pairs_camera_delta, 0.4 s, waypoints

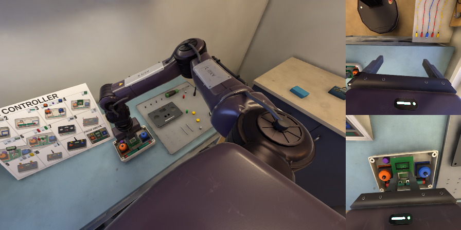R -199 121 670, 1 62 79, 81 -46 35, 27. L -397 321 279, 0 62 78, -85 41 -33, 110. Base. Head -46 52. Camera 653, 0 -62 -78

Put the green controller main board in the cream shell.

R: position x=+1 y=+7 z=+11 rotation rx=-0.2 ry=-0.9 rz=+0.8 grip=-27 | L: position x=+1 y=+0 z=+1 | base forward=+0 left=+0 turn_left=+0.0
